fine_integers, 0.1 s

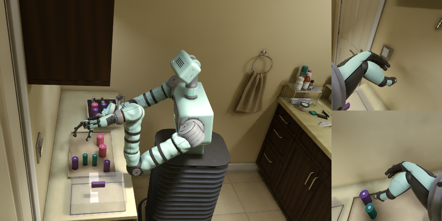R 588 99 995, 32 67 -67, 91 -42 1, 57, tips 13 4 104, 17 74 105, 3 74 105. L 541 268 1211, 89 -30 -33, -35 -93 -10, 31, tips 13 -17 104, 18 -61 105, 4 -61 105. Base. Camera 432 1388 2013, -16 -83 -53, -99 10 14
58758,9900,99487,-21337,-13686,-9606,5720,1279,445,10442,1746,7443,10533,313,7406,10516,54095,26810,121143,24087,-5359,17360,3129,1281,-1729,10438,1775,-6121,10525,352,-6115,10509,0,0,0

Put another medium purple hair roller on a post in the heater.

59934,14017,97907,-21235,-13665,-9471,5740,1281,427,10440,1743,7461,10532,318,7405,10511,54105,26821,121123,24087,-5375,17355,3121,1295,-1710,10440,1772,-6128,10523,353,-6136,10515,1,-7,1
